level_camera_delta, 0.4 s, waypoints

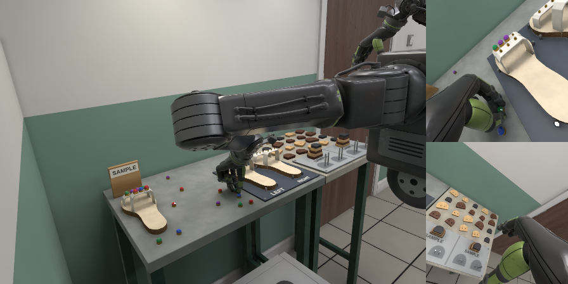R 569 74 1016, 0 100 0, -44 0 90, 96, tips 15 -12 123, 21 106 124, 4 106 125, -13 107 122, -28 104 102. L 46 416 786, 3 100 0, 51 -1 -86, 6, tips 15 -34 125, 24 -55 126, 6 -56 125, -10 -41 65, -21 -39 59. Camera 424, -2 30 95, 100 7 0

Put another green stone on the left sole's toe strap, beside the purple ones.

R500500500 L500491499500500500494t500492498i499503499m500503500r500500496l500499496
